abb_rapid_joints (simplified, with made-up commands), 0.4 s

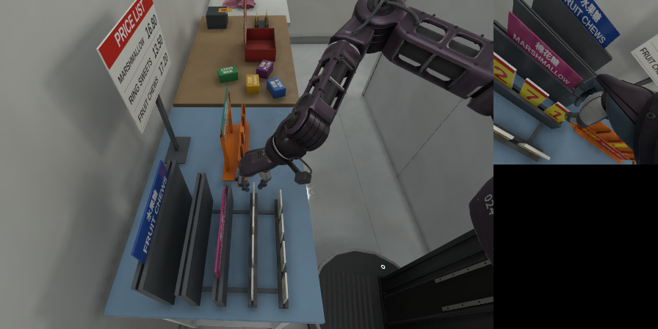R joints 104 36 -118 110 54 -56 82, 533 -75 989, 0 0 -100, 99 16 0, 19, tips 12 24 104, 20 55 105, 5 55 105, -8 34 55, -18 32 50. Torso joints 704. Base. Camera 480 228 1482, 13 -59 -80, -98 -19 -2
MoveAbsJ [103.8,35.6,-118.0,110.1,53.9,-55.6,81.8], v10, fine, tool0;
g_MoveTo 18.5;
Set_thumb [12.5,23.9,104.3];
Set_index [19.9,55.0,105.2];
Set_middle [5.4,55.0,105.3];
Set_ring [-8.4,33.5,55.3];
Set_little [-18.1,32.4,49.9];
Set_torso [703.6];
Set_base [0.0,0.0,0.0];

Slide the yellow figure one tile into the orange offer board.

MoveAbsJ [100.0,35.2,-118.4,108.9,49.8,-54.3,83.1], v80, fine, tool0;
g_MoveTo 7.3;
Set_thumb [13.0,31.6,102.3];
Set_index [19.7,51.6,104.7];
Set_middle [5.4,51.5,104.5];
Set_ring [-8.4,33.8,52.3];
Set_little [-17.8,33.1,46.8];
Set_base [0.0,-0.2,0.0];
